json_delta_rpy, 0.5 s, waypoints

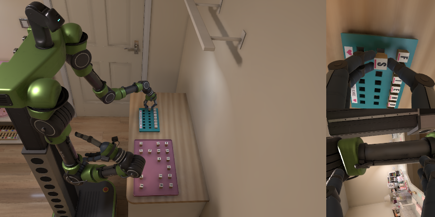R 176 -249 582, -95 29 -11, 10 -4 -99, 126, tips 0 -75 146, 12 74 147, -12 74 147. L 509 540 64, -4 0 -100, 100 -1 -4, 17, tips 0 17 145, 12 -17 146, -12 -16 146. Base. Camera 389 -869 1410, 12 71 -69, 99 -7 10

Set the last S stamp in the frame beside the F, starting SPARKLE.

{"right": {"position": {"x": 0.0, "y": -0.6, "z": -0.1}, "rotation": {"roll": 0.2, "pitch": -0.1, "yaw": -0.1}}, "left": {"position": {"x": -0.6, "y": 2.2, "z": -6.9}, "rotation": {"roll": 0.4, "pitch": 0.1, "yaw": 0.5}, "grip": 0.02, "thumb": {"thumb_x": 0.0, "thumb_y": -11.7, "thumb_z": -4.0}, "index": {"index_x": 0.0, "index_y": 9.4, "index_z": -3.6}, "middle": {"middle_x": 0.0, "middle_y": 8.8, "middle_z": -2.9}}, "base": {"forward": -0.3, "left": 0.7, "turn_left": 0.0}}
